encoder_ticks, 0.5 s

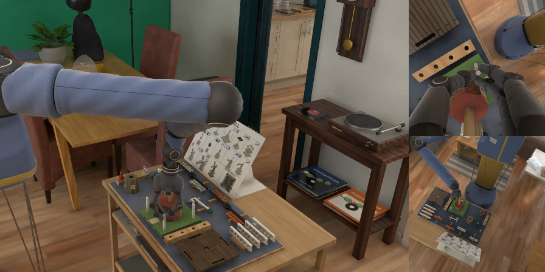R joints 90 39 -124 114 -60 -7 18, 586 -219 97, -11 1 -99, -79 60 10, 0, tips 0 -12 176, 15 12 178, -15 5 176. Torso joints 919. Base. Camera -174 -1420 1126, 55 71 -44, 80 -60 4
3070,2497,636,3340,1369,1966,2249,0,0,-12,176,15,12,178,-15,5,176,919,0,0,2048

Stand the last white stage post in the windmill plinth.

3070,2497,636,3340,1369,1966,2249,19,0,-23,176,15,21,178,-15,19,178,919,0,0,2048
